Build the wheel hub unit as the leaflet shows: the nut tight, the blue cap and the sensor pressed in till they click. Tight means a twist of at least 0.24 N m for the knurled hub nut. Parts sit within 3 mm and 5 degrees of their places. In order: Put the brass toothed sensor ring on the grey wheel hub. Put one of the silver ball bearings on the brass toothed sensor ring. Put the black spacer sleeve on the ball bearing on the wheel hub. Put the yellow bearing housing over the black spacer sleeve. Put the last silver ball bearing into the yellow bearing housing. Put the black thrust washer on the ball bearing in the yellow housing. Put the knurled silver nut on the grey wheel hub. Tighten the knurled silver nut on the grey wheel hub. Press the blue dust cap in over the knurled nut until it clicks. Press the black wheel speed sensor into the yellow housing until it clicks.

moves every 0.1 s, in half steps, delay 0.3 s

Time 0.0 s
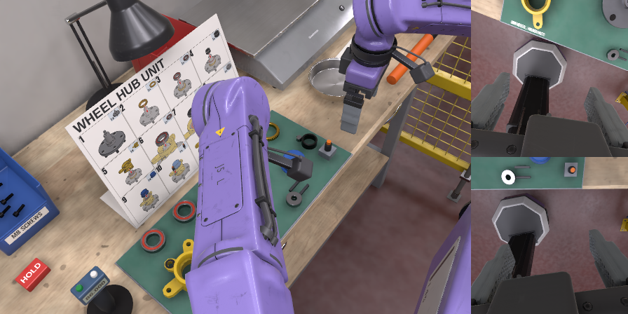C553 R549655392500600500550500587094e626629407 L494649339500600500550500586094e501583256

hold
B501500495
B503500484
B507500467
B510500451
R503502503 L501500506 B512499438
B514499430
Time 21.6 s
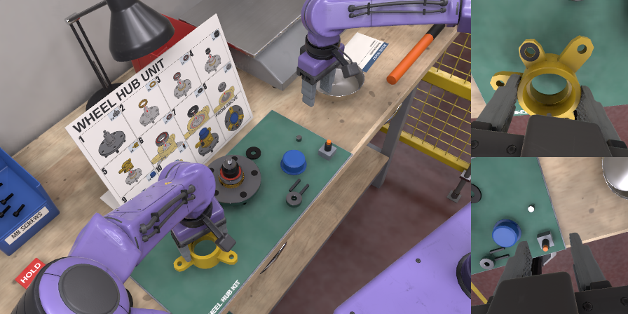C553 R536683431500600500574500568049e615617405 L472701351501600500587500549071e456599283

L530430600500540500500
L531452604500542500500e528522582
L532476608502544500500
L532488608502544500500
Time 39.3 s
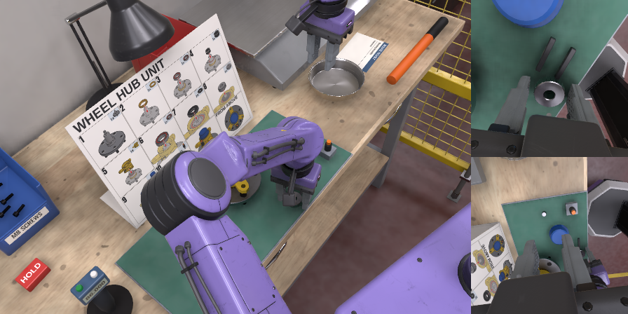C553 R536658431500600500578500438031e612599395 L520717382500600500591500458048e478616325

L500500500500500500465
hold
L500494500
L498470500e490492490
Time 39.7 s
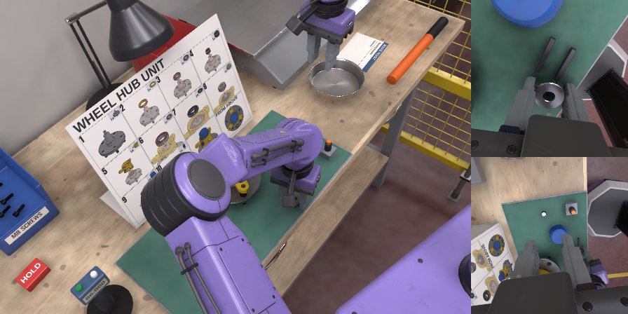C553 R536658431500600500579500438031e612599395 L520717382500600500591500458035e478617325

L493442504500498500500
L474420510500486500500
L454414516500474500500
L437412522500464500500
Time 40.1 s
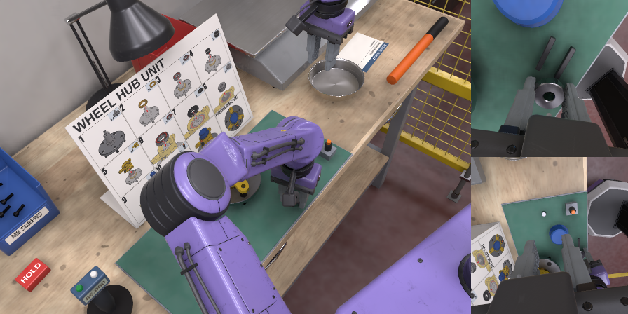C553 R536658431500600500579500438031e612599395 L520715382500600500591500458035e478616325

L430414526500460500500
L424418527500456500500e485472470
L424426527500456500500
L422440527498456500500
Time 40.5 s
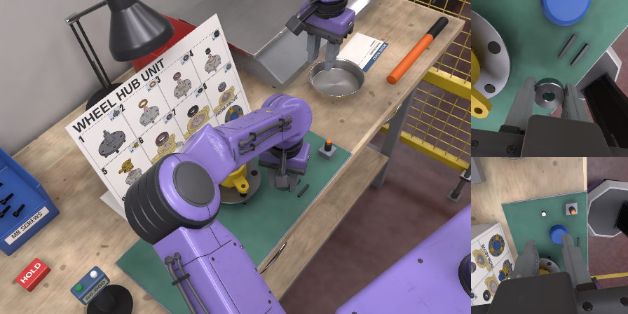C553 R536658431500600500579500438031e612599395 L512700385500600501596500472035e475610320

L422454527498458500500
L422472529500458500500
L426486528500458500500
L438500524500464500500
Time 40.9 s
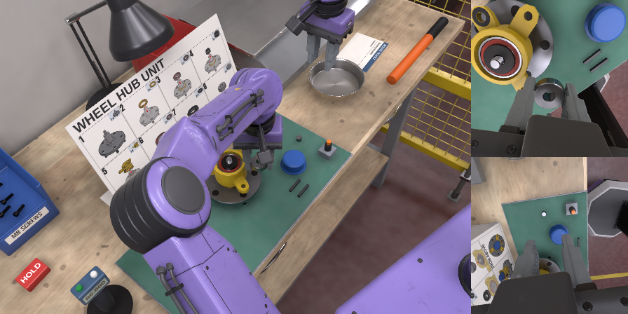C553 R536658431500600500578500438031e612599395 L499689390500600500600500497035e473605315

L450506517500466500500
L470508511500446500500e505502505
L485504505500418502500e515490505
L496500501500396502500
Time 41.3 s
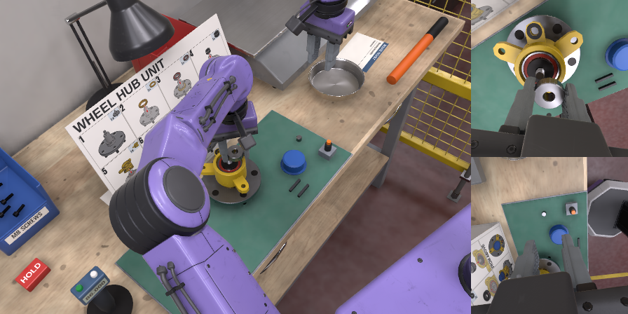C553 R536658431500600500578500438031e612599395 L489686394500600500598500518035e473606315

L500498500500390502500
L502498500500388500500
L502498500500388500500e538476504
L500498500500386500500
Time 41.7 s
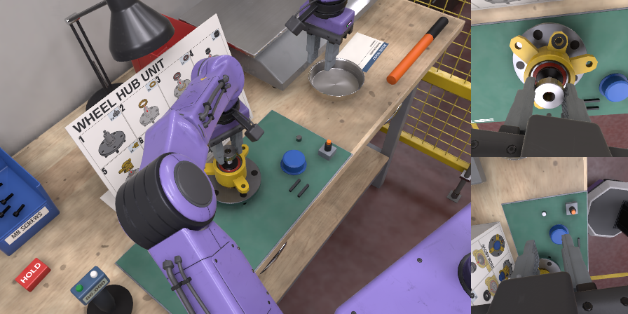C553 R536658431500600500578500438031e612599395 L485687395500600500579500562035e475605316

L500498500500392500500
L500500498500422500500
L500498500
hold
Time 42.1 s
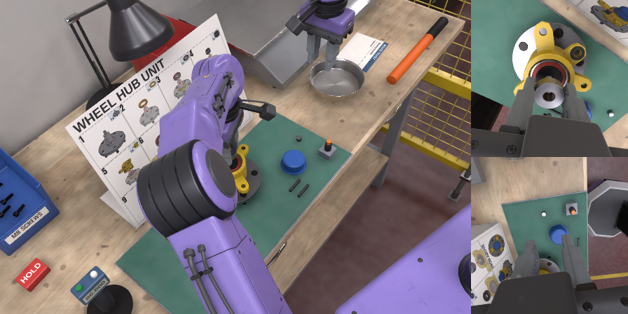C553 R536658431500600500579500438031e612599395 L485687395500600500525500597035e481601317

hold
hold
hold
L500508498
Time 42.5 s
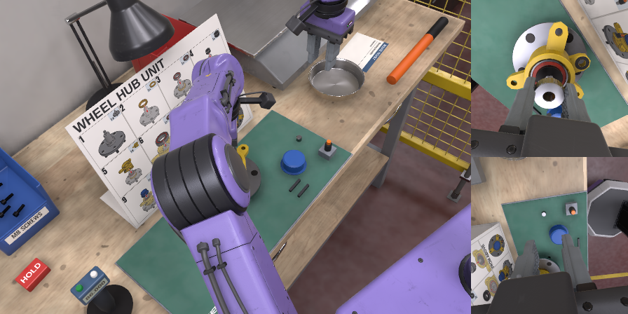C553 R536658431500600500579500438031e612599395 L485687395500600500499500600035e485599318

L500516498
L500522498500498500500
L500522500502506500500
L500514500502546500500e477514499
L500508498500592500500e460520494
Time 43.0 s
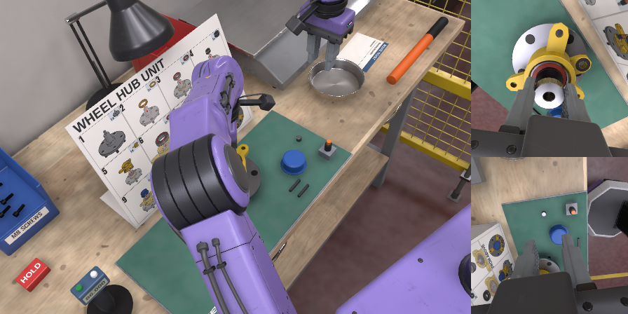C553 R536658431500600500579500438031e612599395 L485689395500600500499500600035e485599318

L500502500500626500500e449528493
L500502500500638500500
L500502500500642500500
L500502500500644500500e453536492
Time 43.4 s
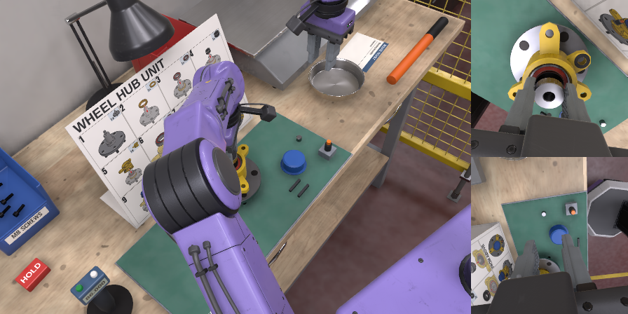C553 R536658431500600500578500438031e612599395 L485691395500600500529500596035e482601318

L500502498500644500500
L500502498500644500500
L500502498500644500500e460542494
L500502498500644500500
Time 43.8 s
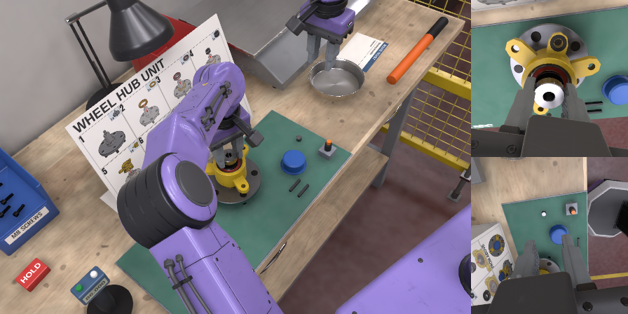C553 R536658431500600500579500438031e612599395 L485691395500600500590500544035e474606317

L500502498500644500500
L500502498500644500500e469546497
L498502498500644500500
L498502498500644500500
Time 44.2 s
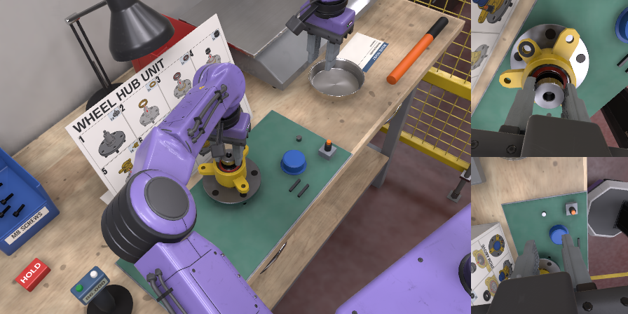C553 R536658431500600500578500438031e612599395 L485691395500600500596500473035e468612316

L498502498500644500500e477546499
L498502500500644500500
L498502500500644500500
L498502500500644500500e485544499
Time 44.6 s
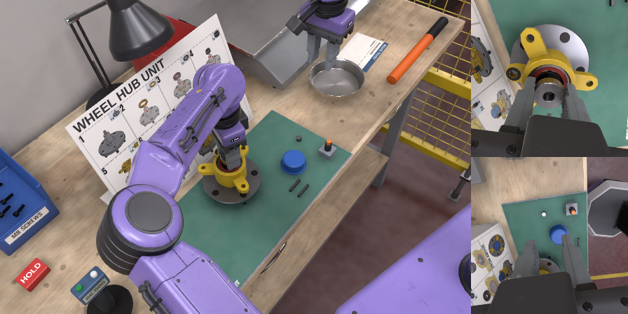C553 R536658431500600500578500438031e612599395 L485691395500600500535500406035e463619315

R500500500 L498502500500644500500
L498502500500642500500
L498502500500644500500e489544498
L498502500500644500500
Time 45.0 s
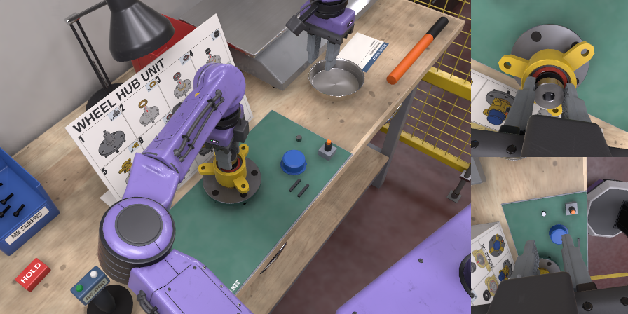C553 R536658431500600500579500438031e612599395 L485691395500600500454500411035e460626315

L498502500500644500500
L498502500500644500500e493544497
L498502500500644500500
L498502500500636500514
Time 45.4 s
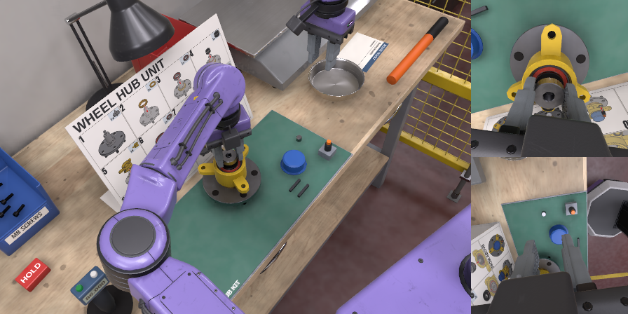C553 R536658431500600500579500438031e612599395 L485691395500600500407500464035e458633315

L498502500500598500510
hold
hold
hold
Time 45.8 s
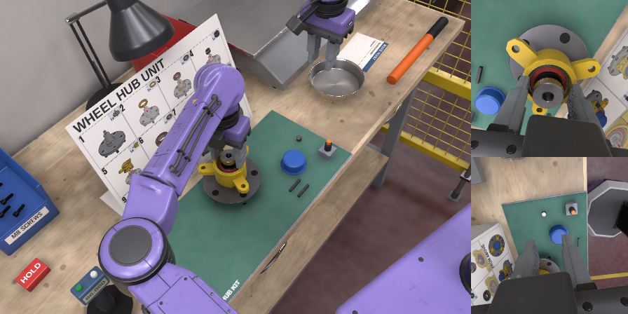C553 R536658431500600500578500438031e612598395 L485691395500600500410500544049e458640316

hold
hold
hold
hold
L502500500500454500500e500496498
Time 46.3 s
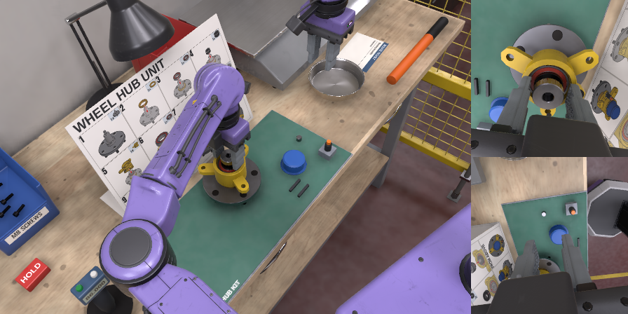C553 R536658431500600500579500438031e612598395 L484691395500600500423500563045e458641316

L502500500500408500500
L502500500500370500500
L500498500500360500500e501464496
L500498500500356500500
L500500500500356500500
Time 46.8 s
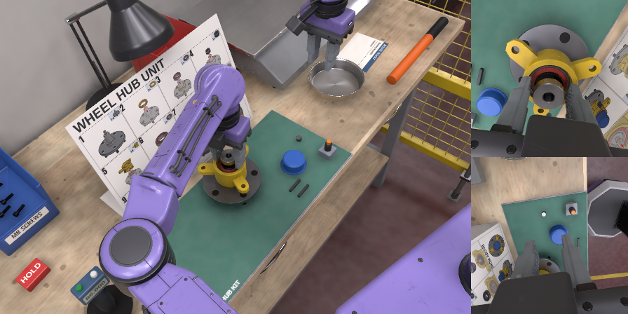C553 R536658431500600500578500438031e612598395 L485692395500600500407500537045e458640316

L500500500500356500500e506464499
L498500500500356500500
L500498498500356500500
L500498498500356500500e510462500
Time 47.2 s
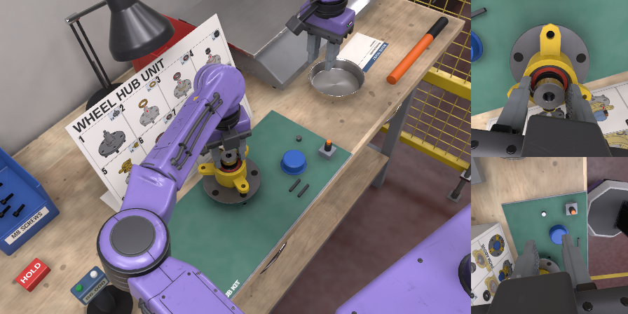C553 R536658431500600500579500438031e612599395 L485692395500600500410500457045e458634315

L502498500500358500500
L500500500500358500500
L500500500500356500500e519458502
L500500500500356500500
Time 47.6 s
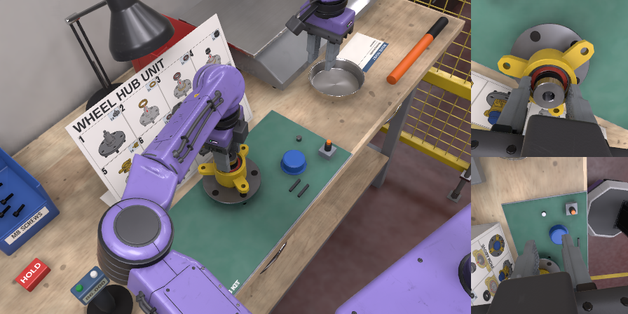C553 R536658431500600500579500438031e612599395 L485691395500600500471500404045e460627315

L500498500500356500500
L500498500500356500500e525460503
L500498500500356500500
L500500498500356500500
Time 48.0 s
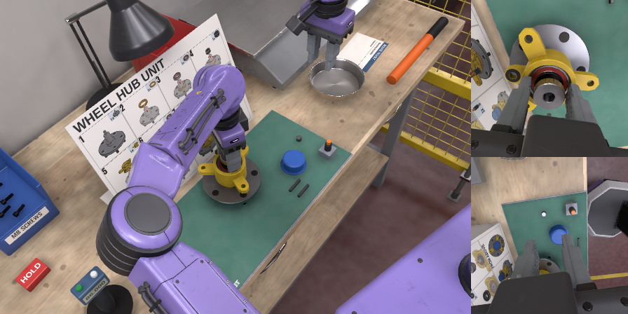C553 R536658431500600500578500438031e612599395 L485692395500600500542500409045e463620315

L498500500500358500500e532462505
L498500500500358500500
L500498500500358498500
L500498498500356500500e540464506
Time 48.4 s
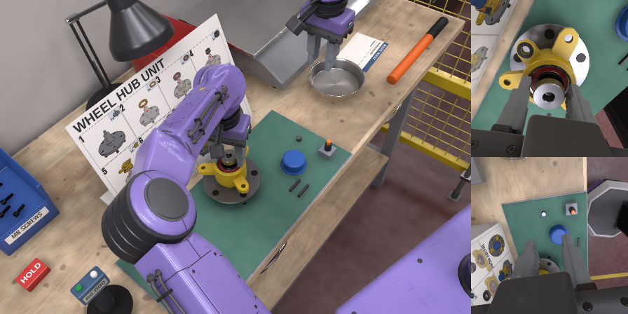C553 R536658431500600500579500438031e612599395 L485692395500600500598500480045e468613316

L500498500500356500500
L500500500500356500500
L500500500500356500500e547472508
L500500500500364500500
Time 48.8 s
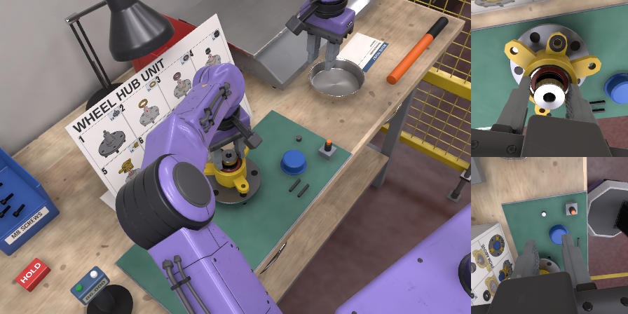C553 R536658431500600500578500438031e612599395 L485692395500600500581500559045e474607317

L500498500500402500500
L500498500
hold
L500500498500498500460
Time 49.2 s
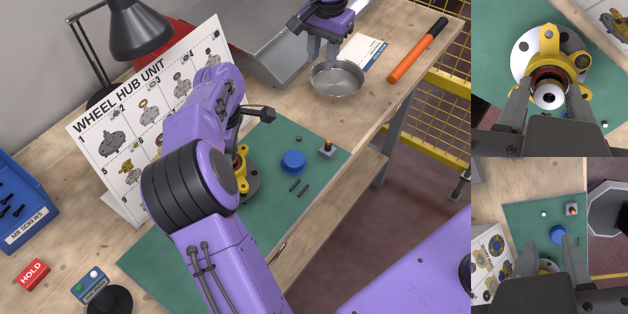C553 R536658431500600500578500438031e612599395 L485692395500600500513500599045e482602319

L500500498500500500460
L500500500500500500460
L500500500500500500490
L500500500500508500490
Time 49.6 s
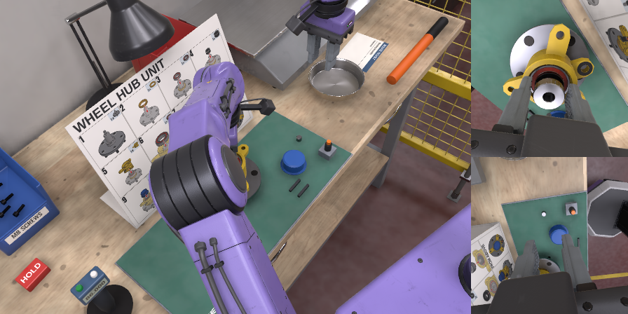C553 R536658431500600500579500438031e612599395 L485691395500600500499500600034e484601319

L500500500500546500490
L500500500500592500500e463518492
L500500500500626500500
L500500500500640500500
L500500500500642500500e451532490
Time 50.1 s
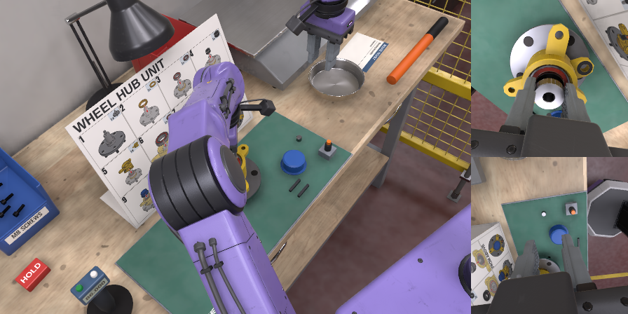C553 R536658431500600500579500438031e612599395 L485691395500600500505500600034e484601319

L500500498500642500500
L500500498500644500500
L500500498500644500500e458540493
L500500498500644500500
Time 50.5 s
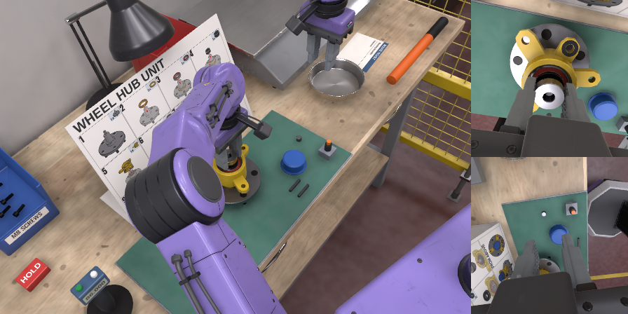C553 R536658431500600500579500438031e612599395 L485692395500600500572500569034e476605318

L500500498500644500500
L500500498500644500500e467544497
L500500498500644500500
L498500498500642500500
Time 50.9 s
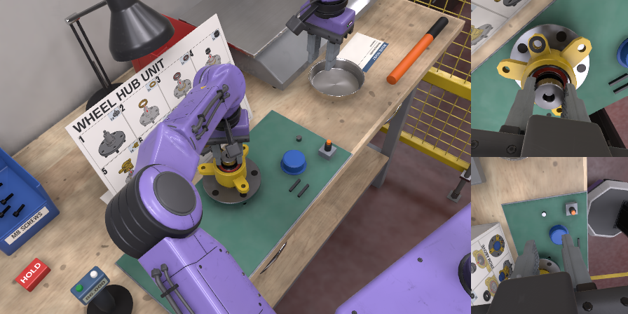C553 R536658431500600500578500438031e612599395 L485692395500600500600500504034e469611316

L498500498500642500500e477542499
L498500498500644500500
L498500498500644500500e479546498
L498500500500644500500
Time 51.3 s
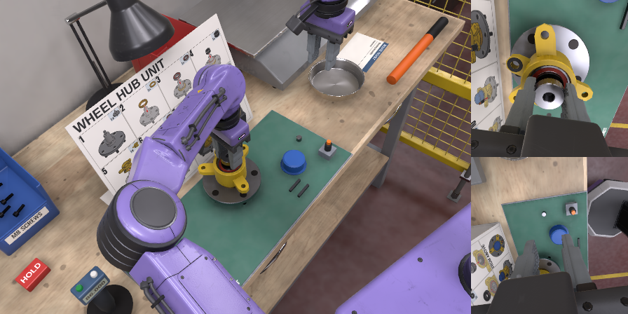C553 R536658431500600500578500438031e612599395 L485692395500600500570500429034e464618316

L498500500500644500500e485544499
L498500500500644500500
L498500500500644500500e487546497
L498500500500644500500
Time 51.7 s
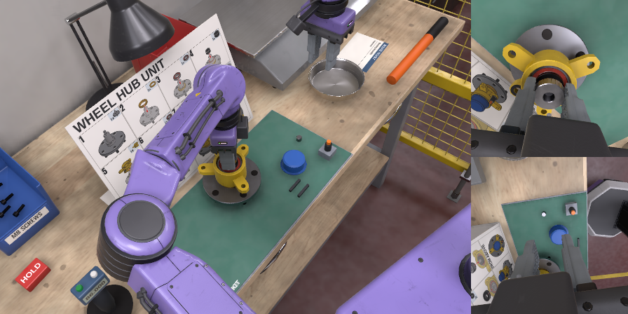C553 R536658431500600500578500438031e612599395 L485692395500600500484500401034e460625315

L498500500500642500500
L498500500502642500500e494538501
L498500500502644500500
L498500500502644500500e497544503
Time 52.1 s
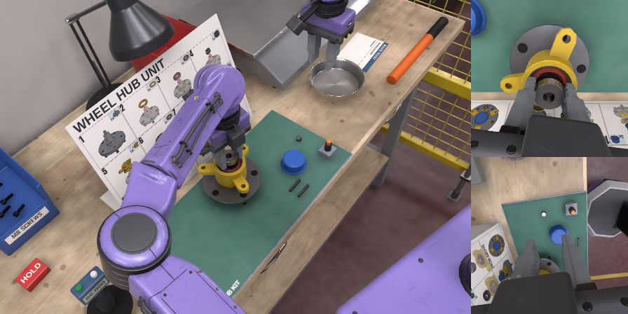C553 R536658431500600500579500438031e612599395 L485692395500600500416500446034e458632315

L498500500500636500514
L498500500500598500511
hold
hold
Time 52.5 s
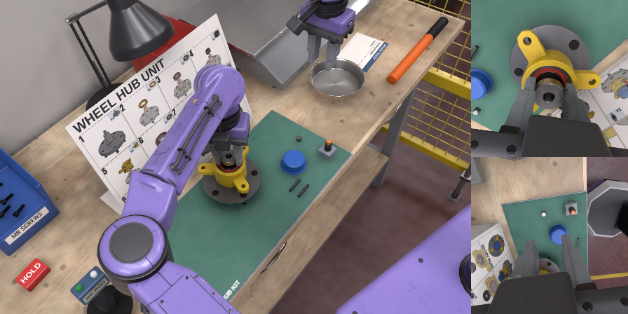C553 R536658431500600500579500438031e612599395 L485692395500600500403500525034e458639315

hold
hold
hold
L502500500500454500500e500492498
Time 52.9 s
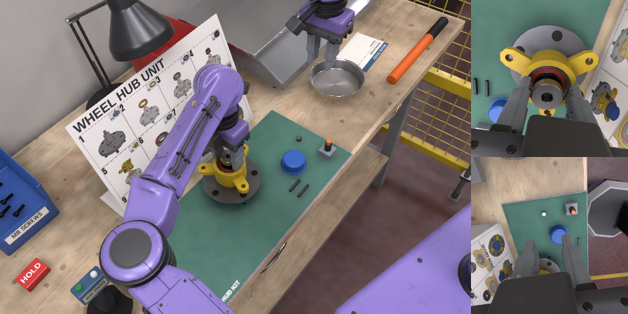C553 R536658431500600500579500438031e612599395 L484692395500600500422500563045e458642316

L502500500500408500500
L502498500500370500500e502468500
L500498500500360500500
L500498500500356500500e504464499
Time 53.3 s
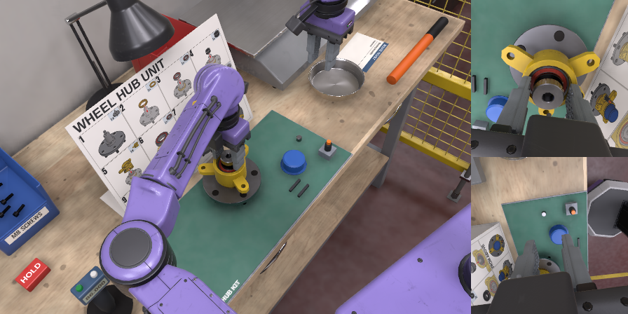C553 R536658431500600500579500438031e612599395 L485692395500600500416500554045e458642316

L498500500500356500500
L500500500500356500500
L500500500500356500500e508458498
L500498500500356500500
